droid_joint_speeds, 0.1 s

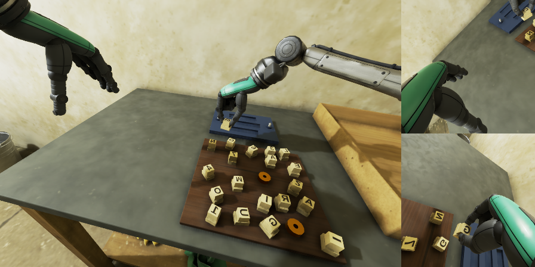R joints 130 53 -99 88 113 -61 -21, 641 -180 94, 0 0 -100, 60 80 0, 6, tips 15 32 124, 15 61 125, 6 45 64, -10 41 57, -22 41 52. L joints 152 52 -104 103 103 -68 24, 581 139 195, 0 0 -100, -88 48 0, 96, tips 15 12 123, 21 -106 124, 4 -106 125, -13 -107 122, -28 -104 102. Torso joints 79. Base. Head -10 14. Camera 260 -17 328, 79 -18 -58, -17 -98 7

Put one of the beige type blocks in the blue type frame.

[0.22, -0.23, -0.44, -0.33, -0.74, 0.26, 1.58, 1.00, 0.000, 0.000, 0.000, 0.000, 0.000, 0.000, 0.000, 0.000, 0.000, 0.000, 0.000, 0.000, -0.006, 0.016, -0.013, -0.02, 0.01, -0.01, 0.02, -0.01, 0.02, 0.01, 0.00, 0.000, 0.000, 0.000, 0.000, 0.000, 0.000, 0.000, 0.000, 0.000, 0.000, 0.000, 0.000, 0.000, 0.000, 0.000, 0.008, 0.000, 0.000, 0.00, 0.00, 0.00]
